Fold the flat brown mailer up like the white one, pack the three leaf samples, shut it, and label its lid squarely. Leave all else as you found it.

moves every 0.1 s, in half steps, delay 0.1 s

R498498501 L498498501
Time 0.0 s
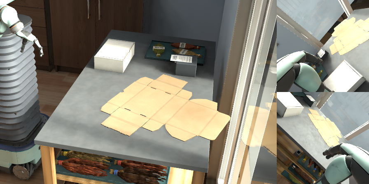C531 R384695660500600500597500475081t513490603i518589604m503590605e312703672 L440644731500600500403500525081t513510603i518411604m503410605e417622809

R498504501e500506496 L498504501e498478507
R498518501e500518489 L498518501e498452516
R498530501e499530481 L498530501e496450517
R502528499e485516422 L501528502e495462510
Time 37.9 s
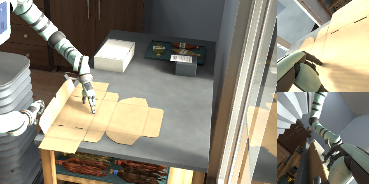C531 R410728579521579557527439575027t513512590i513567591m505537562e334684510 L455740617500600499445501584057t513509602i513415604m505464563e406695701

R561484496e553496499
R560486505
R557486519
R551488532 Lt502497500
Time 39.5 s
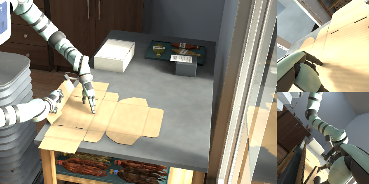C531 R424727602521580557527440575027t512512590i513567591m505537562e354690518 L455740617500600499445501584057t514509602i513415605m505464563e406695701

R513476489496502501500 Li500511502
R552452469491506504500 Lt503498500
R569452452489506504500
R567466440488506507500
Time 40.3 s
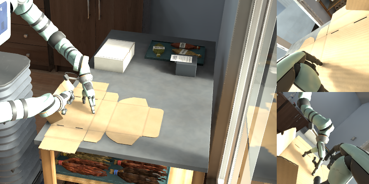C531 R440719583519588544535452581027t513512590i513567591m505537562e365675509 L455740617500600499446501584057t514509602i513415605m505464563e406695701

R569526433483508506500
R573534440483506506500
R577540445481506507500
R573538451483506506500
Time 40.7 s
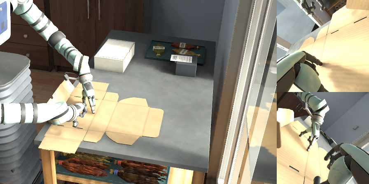C531 R455725567516593532541464584027t513512590i513567591m505537562e374673512 L455740617500600499446501584057t514509602i513415605m505464563e406695701

R544522470489504504500
R514506492
hold
hold
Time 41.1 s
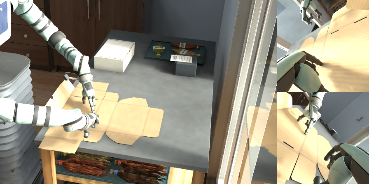C531 R465730560513596525545472585027t513512590i513567591m505537562e383673519 L455740617500600499446501584057t514509602i513415605m505464563e406695701

hold
hold
hold
hold
hold
hold
Li500511502
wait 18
Re494522513
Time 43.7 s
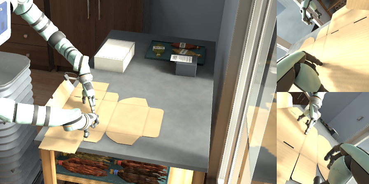C531 R465730560513596524545472585027t513512590i513567591m505537562e383673519 L455740617500600499446501584057t514509602i513416605m505464563e406695701

Re489538521
Re490538525
Re493534526
hold
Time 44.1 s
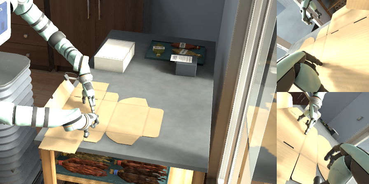C531 R465730560513596525545472585027t513512590i513567591m505537562e381679522 L455740617500600499446501584057t514509602i513416605m505464563e406695701

hold
hold
hold
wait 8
R497528499
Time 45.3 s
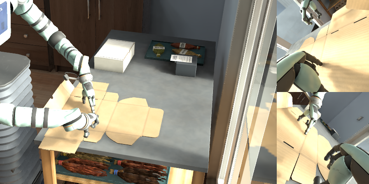C531 R465730560513596524545472585027t513512590i513567591m505537562e380681524 L455740617500600499446501584057t514509602i513416605m505464563e406695701

R497556497500502500500
R498554501
R500540504
R502522510
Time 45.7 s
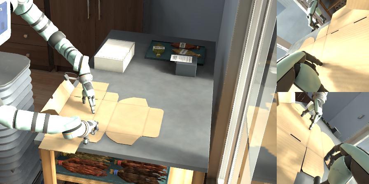C531 R464739560513596525546472584027t513512590i513567591m505537562e381684528 L455740617500600499446501584057t514509602i513416605m505464563e406695701

R502506516
R502504516
R501502515t501499500
R501498513500500500500
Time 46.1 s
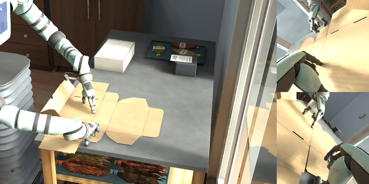C531 R465742562513596524546473585027t512512590i513567591m505537562e382685530 L455740617500600499446501584057t514509602i513415605m505464563e406695701

R502494510t502500500
R501488508t503501500
R499482509
R500476511t504502499
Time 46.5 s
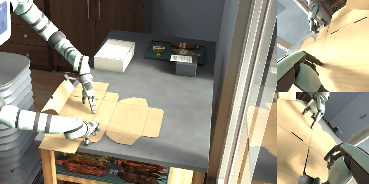C531 R465741563513596524546473585029t511510591i513567591m505537562e382685530 L455740617500600499446501584057t514509602i513416605m505464563e406695701

R501472513
R503468518t504503499
R502464523t504503499
R503464529
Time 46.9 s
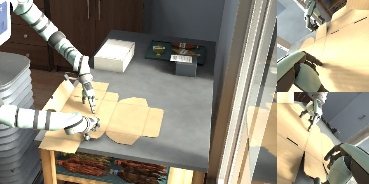C531 R465736564513596524546473585029t512510591i513567591m505537562e381684528 L455740617501600498445502584056t515509602i512417605m505464563e406695701

R502470527t504503499
R497494499t504503499 Li502508501
R493522466
R495542464t501500500
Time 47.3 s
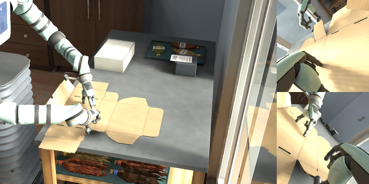C531 R465731566513596524545473585026t515513590i513567591m505537562e381682526 L455740617501600498445502584055t515508602i512418605m505464563e406695701

R497548480t498499500
R497538499t497498501 Li502509502
R501524513 Lt501498500
R504510528
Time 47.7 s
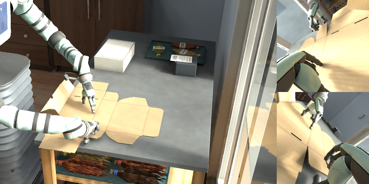C531 R465741562513596524546472585027t514512590i513567591m505537562e381685530 L455740617501600498445502584055t516508602i513417605m505464563e406695701

R506498538
R507484534
R505468524
R503456525503500497500
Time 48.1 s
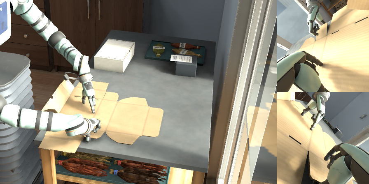C531 R466740568513596524546473585027t513512591i513567591m505537562e382686532 L455740618501600498445502583055t516508602i513417605m505464563e406695701

R504452533507500495500
R507456540511500496500
R508464548516500492500
R508476555518500491500t500501499
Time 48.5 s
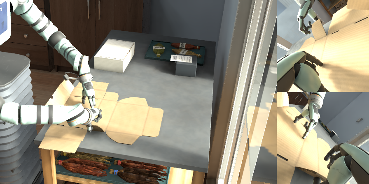C531 R467731574516595528545468583028t513511591i513567591m505537562e382685530 L455740617501600498445502583055t516508602i513417605m505464563e406695701

R509490557516500492500 Lt500498501
R507502553516500492500
R508514548516500492500
R508526542 Lt500498500
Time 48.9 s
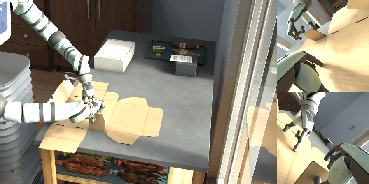C531 R469729587522589540542454578027t513512590i513567591m505537562e382689537 L455740617501600498445502583055t516508602i513418605m505464563e406695701

R505532536t501500500
R504532526
R502528516
R500516506 Li502509502
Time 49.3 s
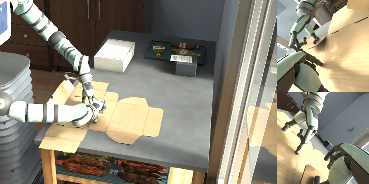C531 R471735595524587544541450576027t513512590i513567591m505537562e384692545 L455740618500600498445502583055t516508602i513417605m505464563e406695701

hold
R500500500
hold
hold
R500500500502500499500
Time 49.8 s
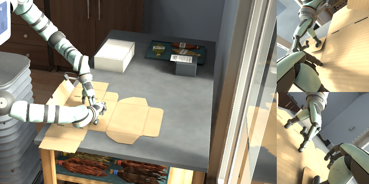C531 R471737595524587543541451577027t514512590i513567591m505537562e384692547 L455740618501600498445502583055t516508602i513417606m505464563e406695701

Li503508501
hold
R499478498500500500500
R499438496496500501500t501499501 Li502508502
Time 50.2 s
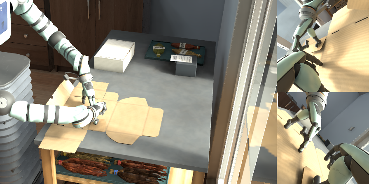C531 R471737595524587543541451576027t514512590i513567591m505537562e385692547 L455740618500600498445502583055t516508602i513417605m505464563e406695701

R491416493493502505500e494476438 L495504504t498495502i500507499
R476418488490504506500t499500500 L495486504t497488498i499513489
R457432482486508509500t498495503i499506504 L494460507503504501500t497483489i499513487
R436448479482512513500t498490508i499512510 L490432514499508498500i500508488
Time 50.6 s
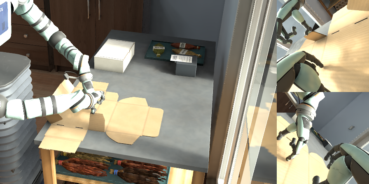C531 R468721593522591536545458578028t514512591i513567591m505537562e382688534 L455738618500600499445500584042t514501602i513428601m505464563e406695702

R428464485478514515500t499487512i499516513 L482428526495514498500t499491490i500501494
R430480497476516516500t499486511i500511510 L471438537492524497500t499498496i500502498
R441500518477516517500t501490506 L465448543490530497500t500501500i500499500
R451520540477518519500t501495502i501502501 L464454546489532498500t500499499i500501500
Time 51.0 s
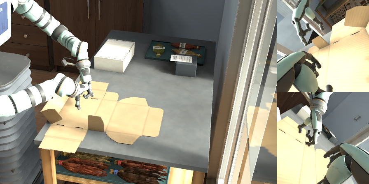C531 R453715590515597518558476578052t512496604i512585605m505537562e377680520 L451724624502600495457505590029t513489591i513432591m505464563e408691711

R459534556477518519500t500498500e518524542 L463460548489532498500i500501500
R463538566479518519500 L460464552489532498500t500498499
R471530552484516515500 L455472556486532497500e467474564
R486512525 L451486562485532499500e453478563
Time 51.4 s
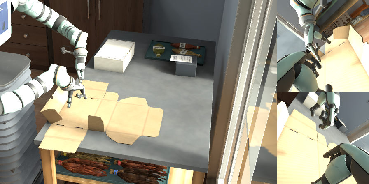C531 R444723602502600502570497571055t513493604i513584605m505537562e380684527 L443716635503599486480514597027t513488591i513433592m505464563e405683725

L450494564485530499500e448478560
L451496562483528500500e446480555
L457500551478522500500
L466502534475512501500
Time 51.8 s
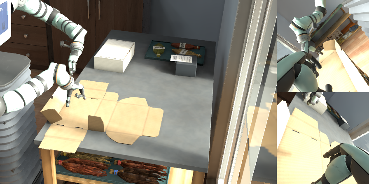C531 R443724604501600500571500570055t513492604i513584605m505537562e381686530 L432714648499596473502527596027t513488591i513433592m505464563e394679739

L472502517472504500500
L476502505468498501500
R497498499 L480502499467494502500
L481502496467494502500
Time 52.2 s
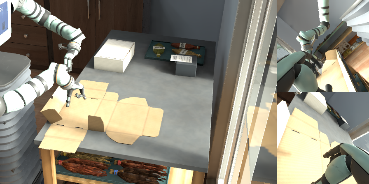C531 R444724604501600500571500570055t513492604i513584605m505537562e381686530 L427715650498588452503548588027t513488591i513433592m505464563e381682742

L484502498475494501500
hold
hold
hold
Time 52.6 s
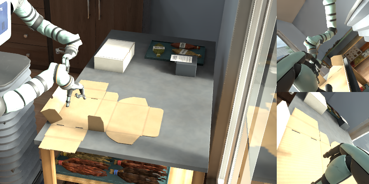C531 R443724604501600500571500570055t513492604i513584605m505537562e381686530 L424715650499580440500560580027t513488591i513433592m505464563e371688740

hold
hold
R497498497 L499496498
hold
hold
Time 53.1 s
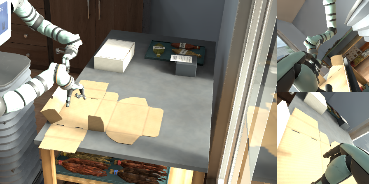C531 R443724604501600500571500570055t513492604i513584605m505537562e381686530 L425715650499580440500560580027t513488591i513433592m505464563e372688740

hold
R497520499 L492506501
R496544501 L486516503
R496548501 L483522506
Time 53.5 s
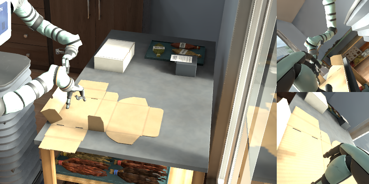C531 R443728603500600500571500570055t513492604i513584605m505537562e380686530 L424716650499580440500560580027t513488591i513433592m505464563e371688740

R496544500 L483522506
R498536501 L484520504
R498530501 L486520503
R497524499 L487520505
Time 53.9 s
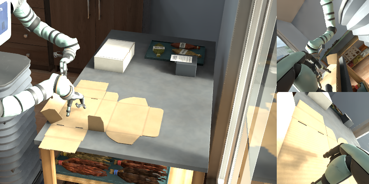C531 R443737604500600500571500570055t513492604i513584605m505537562e378690533 L421722651499580440500560580027t513488591i513433592m505464563e367690739

R497520499 L489520504
R498516501 L490518502
R497518499 L494518500
R497518497i500502499 L498516501
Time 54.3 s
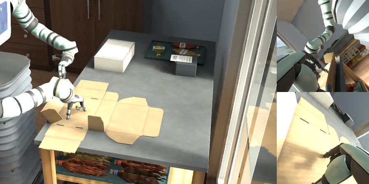C531 R443740604501600500571499570057t512491604i512584605m505537562e377691534 L418726652499580440500560580027t513488591i513433592m505464563e364691738

Rt502502501 L502516499500500500500
R499518496i501503499 L506514498
Rt502503501 L507512497
L507510497
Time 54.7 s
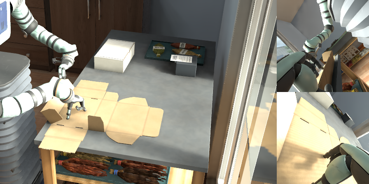C531 R443740604501600500571499570057t512491604i512584605m505537562e377691534 L419730652499580440500560580027t513488591i513433592m505464563e364693736

Rt502504501i501504499 L514508497
L530492495
Rt503505502i502504499 L548474492
L554468486
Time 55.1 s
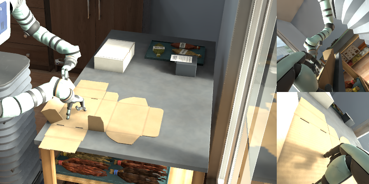C531 R443740604501600500571499570057t512491604i512586605m505537562e377691534 L424730651499580440500560580027t513488591i513433592m505464563e367694734

L552470478
L544474464
L533478453
Rt502505501 L521482449
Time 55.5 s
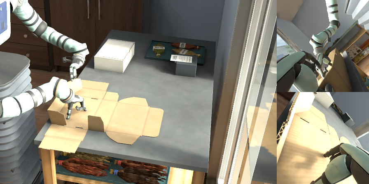C531 R443740604501600500571499570057t513492604i513586605m505537562e377691534 L434725645499580440500560580028t514489591i513433592m505464563e378694732

Rt502503501i501500500 L510488447
Rt500506502i500495502m500500499 L497494448
Rt500510503i500489503m500500497 L487498449
Rt500511503 L477504455t499499500
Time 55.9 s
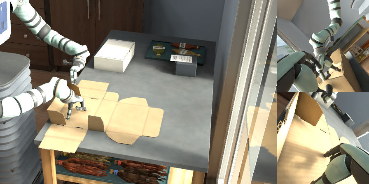C531 R443740604501600500571499570057t512492604i512586605m505537562e377691534 L435723634499580440500560580028t513489591i513433592m505464563e384696726

R497518497m500500497 L471508462
Rt501510502i501492502m500500497 L467512470
Rt501509502 L466512479
Rt501508502i501493502m500500497 L468512489
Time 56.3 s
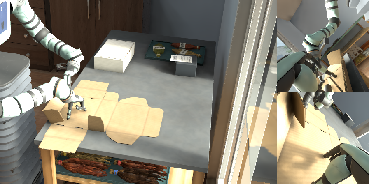C531 R443740604501600500571499570056t512492604i512585605m505537558e377691534 L428726627499580440500560580027t512488591i513433592m505464563e382699723

Ri501494501 L470512494t501500500
Rt501506502i501496501m500500498 L470514499
Rt501505502i501498501 L479508502
Rt501505501i501499500m500500501 L522480502504498500500t502500500
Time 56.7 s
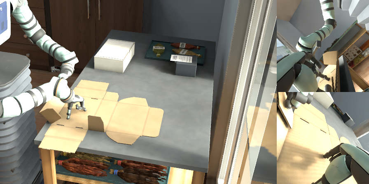C531 R443740604501600500571499570057t512491604i512584605m505537555e377691534 L422729626499580440500560580027t512488591i513433592m505464563e376700723

Rt501508502i501496501 L568452504506496500500
L589448515511494500500
Rt501507502i501497501 L590458528513492501500
Rt501506502i501499501 L588474546515492501500
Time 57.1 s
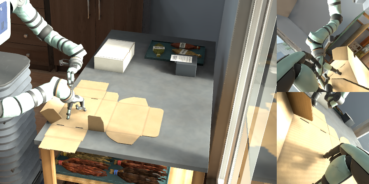C531 R443740604501600500571499570057t512491603i512583605m505537556e377691534 L436720628501584445498555584027t514488591i513433592m505464563e386696724

Rt501505501m500500501 L586490557517494500500t499500500
Rt501504501i501500500m500500502 L587502561520494501500
Rt501507502i501495501 L590512556520494501500
Rt501506502i501496501 L592526544520494501500
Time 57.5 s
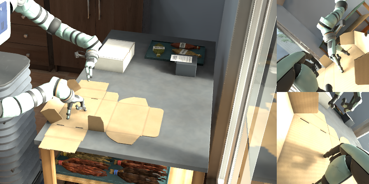C531 R443740604501600500571499570057t512491604i512585605m505537558e377691534 L455719641503590457493544590027t513488591i513433592m505464563e398688727

Rt501505502i501497501 L595536535520492501500
Rt501504501i501498501 L595542530520492501500
Ri501499501 L589540526518494502500
Rt501503501m500500501 L555524515513496499500
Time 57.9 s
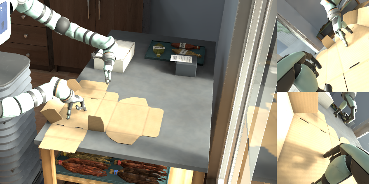C531 R443740604501600500571499570057t512491604i512585605m505537558e377691534 L476728649503595469488531594027t513488591i513433592m505464563e410684720

Rt501506502i501497501 L517508504
Rt500505502i500498501
Rt500506502i500497501
Rt501510503i501493502m500500499 L499504498
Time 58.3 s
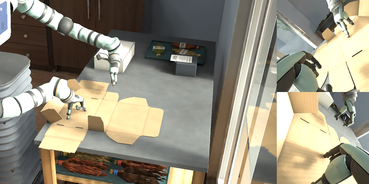C531 R443740604501600500571499570057t512491604i512585605m505537559e377691534 L481730651504596473487528595027t513488591i513433592m505464563e414682715

Rm500500497 L501528497
Rt501509503i501494502 L502550499
Rt501508502 L502550499
Rm500500498 L500538496
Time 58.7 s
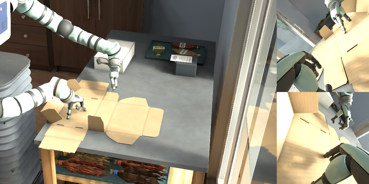C531 R443740604501600500571499570056t512492604i512585605m505537557e377691534 L481738651503596473487528595027t513488591i513433592m505464563e414684712

L498522490
L497508486
L496500484
Rt501508502i501495501 L496500484t501500500
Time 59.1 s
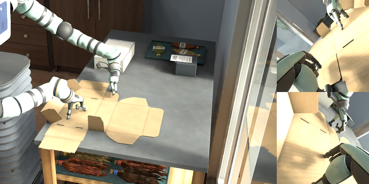C531 R443740604501600500571499570057t512491604i512584605m505537555e377691534 L481742649504596473487527595028t512488591i513433592m505464563e414686708

Rt501507502i501496501 L498498484
Rt501506502i501498501m500500501 L499494485t503498500
Rt501505502i501499501m500500502 L497486486498500501500t503497499
Rt501510502i501496501 L498480488t504496499
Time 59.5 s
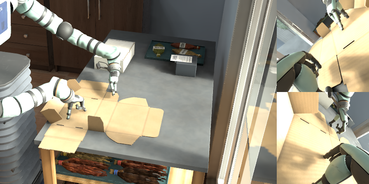C531 R443740604502600501571498570057t511490603i511583606m505537555e377691534 L480741648504596473487527595030t511491592i513433592m505464563e414686708

R497518497497500503500t501510503m501500500 L498476488
Rm500500498 L496474484t505495498
Rt502507502i502496501 L497470480
Rt502506502i502497501m500500499 L495466476t506494498
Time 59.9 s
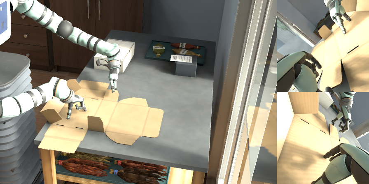C531 R443740604502600501571498570056t511491603i511584605m505537555e377691534 L480736647504596473488527596030t511491592i513433592m505464563e415685710

Rt502505502i502499501m500500501 L494464468t506494497
Ri502498501m500500502 L495472470t506494498
Ri502499501m500500503 L497500499
Rt502508502i502496501m500500502 L503528529
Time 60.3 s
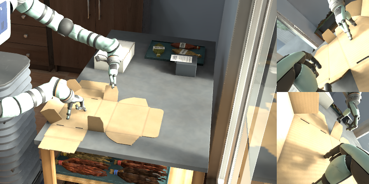C531 R443740604502600500571499570057t511491603i511584605m505537556e377691534 L480729644504596473488527596025t513485589i513433592m505464563e416683712

Rm500500499 L504546533t503500500
R497518497t501510503i501494502 L503548520t499502501
Rt501512503i501493502m500500498 L501538504t497504502
Rt501510502i501495501m500500498 L497524486t496503501
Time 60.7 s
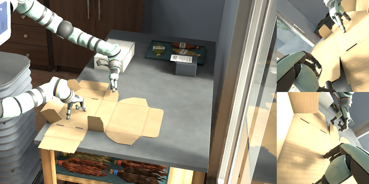C531 R443740604501600500571499570057t512491604i512584605m505537556e377691534 L481739649503596472487528595024t516485590i513433592m505464563e414685710

Rt501507502i501497501 L495510470t497503501
Rt501510503i501494502 L494500462
Rt501508502i501496501 L493486466
Rt501509502i501495501m500500501 L495470476t500501500e505490509
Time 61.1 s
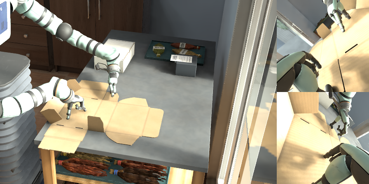C531 R443740604501600500571499570057t512491604i511584605m505537554e377691534 L479741643503596473487527595028t512489591i513433592m505464563e414687707

Ri501494502m500501500 L497458475496500500500t500499500
Rt501508502i501495501 L495452470491500499500t500499500
Rt501506502i501496501 L491456460487500499500
Rt501505502i501498501m500499502 L491466454482500498500
